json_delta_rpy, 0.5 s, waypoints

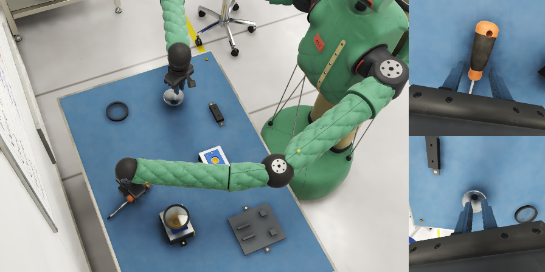R 720 -160 172, 0 0 -100, 95 30 0, 18. L 1049 96 27, 0 0 -100, -28 96 0, 48. Base. Camera 1253 829 1766, -28 -41 -87, -87 49 5

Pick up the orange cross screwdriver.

{"right": {"position": {"x": -0.2, "y": -0.2, "z": 0.1}}, "left": {"position": {"x": -0.4, "y": -0.5, "z": -11.9}, "rotation": {"roll": -0.4, "pitch": -0.1, "yaw": 0.0}, "grip": 0.08}, "base": {"forward": -0.1, "left": 0.0, "turn_left": 0.0}}
